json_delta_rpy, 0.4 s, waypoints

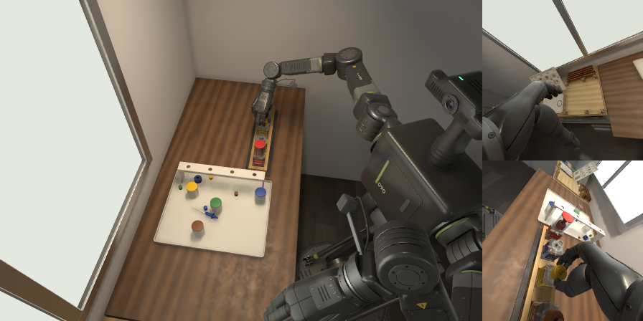R 232 -615 127, -1 0 -100, 69 72 0, 24, tips 14 26 124, 24 65 126, 6 65 125, -9 40 61, -21 40 55. L 479 234 560, 0 0 -100, -100 0 0, 96, tips 15 12 123, 21 -106 124, 4 -106 125, -13 -107 122, -28 -104 102. Base. Camera 618 339 1154, -17 -59 -79, -96 28 0

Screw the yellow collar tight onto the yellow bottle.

{"right": {"position": {"x": -3.0, "y": -0.7, "z": -0.8}, "rotation": {"roll": -0.3, "pitch": -0.5, "yaw": -42.9}, "grip": 0.24, "thumb": {"thumb_x": 0.8, "thumb_y": -0.5, "thumb_z": 0.2}, "index": {"index_x": 0.2, "index_y": 0.5, "index_z": -0.2}, "middle": {"middle_x": 0.3, "middle_y": 0.9, "middle_z": -0.1}, "ring": {"ring_x": 0.0, "ring_y": 0.0, "ring_z": 0.3}, "little": {"little_x": -0.1, "little_y": 0.0, "little_z": 0.5}}, "left": {"position": {"x": -2.5, "y": 0.6, "z": 0.7}}, "base": {"forward": -0.2, "left": 0.0, "turn_left": 0.0}}
